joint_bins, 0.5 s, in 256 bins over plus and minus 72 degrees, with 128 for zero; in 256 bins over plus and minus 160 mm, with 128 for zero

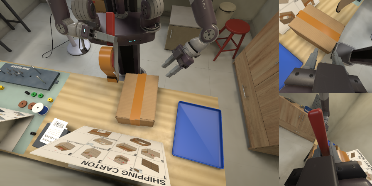R joints 8 -4 31 135 -84 -80 -26, 330 -6 301, 29 95 -13, 71 -12 69, 26. L joints 31 -1 57 75 -140 -68 51, 415 245 182, 15 -61 -78, -97 -23 0, 50. Torso joints 648. Base. Camera 813 103 680, -48 0 -88, 3 100 -1

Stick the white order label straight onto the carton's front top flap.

165 148 132 100 86 126 106 0 127 160 104 100 122 104 131 135 128 128 128 128
